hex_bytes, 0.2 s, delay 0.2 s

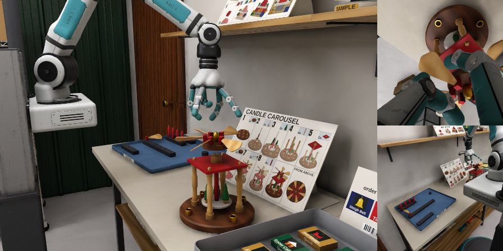R 52 215 1088, -6 99 -13, 28 -11 -95, 158, tips 0 28 100, 20 -6 147, 69 94 130, -69 95 129, -21 -7 146. Base. Camera 506, -1 22 98, 100 2 0

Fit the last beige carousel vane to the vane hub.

87160087A8068364740008007FF7F4800800800800800800800800800800800800800800800
